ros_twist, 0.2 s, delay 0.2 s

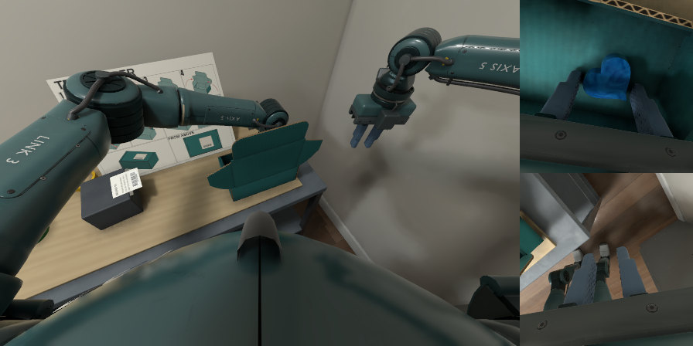R 473 -260 167, 1 1 -100, 1 -100 -1, 26. L 487 -29 29, 0 0 -100, 40 -92 1, 59. Base. Head 0 52. Camera 104 0 510, 62 0 -79, 0 -100 0

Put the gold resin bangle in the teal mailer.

right_twist: {linear: {x: 0.000, y: 0.000, z: 0.000}, angular: {x: 0.00, y: 0.00, z: 0.00}}
right_gripper: {position: 0.026}
left_twist: {linear: {x: 0.000, y: 0.000, z: 0.138}, angular: {x: 0.00, y: 0.00, z: 0.00}}
left_gripper: {position: 0.059}
cmd_vel: {linear: {x: 0.000, y: 0.000}, angular: {z: 0.00}}
head: {pan: 0.00, tilt: 0.00}
